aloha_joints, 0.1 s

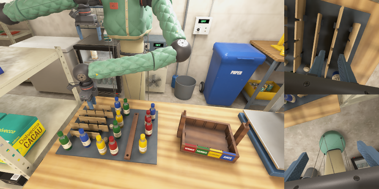R joints 79 43 -75 140 -90 101 -85, 488 -98 398, 0 0 -100, 0 -100 0, 110. L joints 65 24 -84 93 66 -86 -18, 759 -22 109, 0 0 -100, -100 -7 0, 30. Torso joints 920. Base. Camera 1276 360 643, -77 -14 -62, -18 98 -1
[1.126, 0.419, -1.473, 1.615, 1.157, -1.494, -0.313, 0.27, 1.377, 0.757, -1.313, 2.438, -1.576, 1.760, -1.479, 1.00, 0.920, 0.000, 0.000, 0.000]

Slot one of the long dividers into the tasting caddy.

[1.122, 0.418, -1.475, 1.611, 1.154, -1.490, -0.314, 0.27, 1.377, 0.757, -1.312, 2.438, -1.576, 1.760, -1.480, 1.00, 0.920, 0.000, 0.000, 0.000]
